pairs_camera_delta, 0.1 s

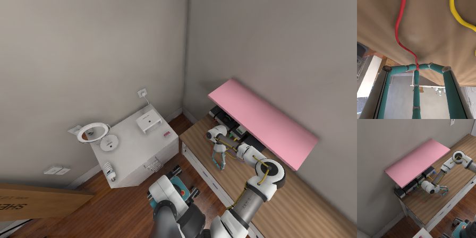R 316 365 903, 11 96 26, 94 -1 -34, 9, tips 0 -7 199, 9 9 198, -11 7 199. Base. Camera 1758, 0 -47 -89

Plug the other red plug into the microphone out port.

position x=-1 y=-18 z=-5 rotation rx=-0.5 ry=-5.3 rz=-10.3 grip=-9 thumb thumb_x=+0 thumb_y=+11 thumb_z=-4 index index_x=-9 index_y=-14 index_z=-5 middle middle_x=+0 middle_y=+0 middle_z=+0 | base forward=+0 left=+0 turn_left=+0.0
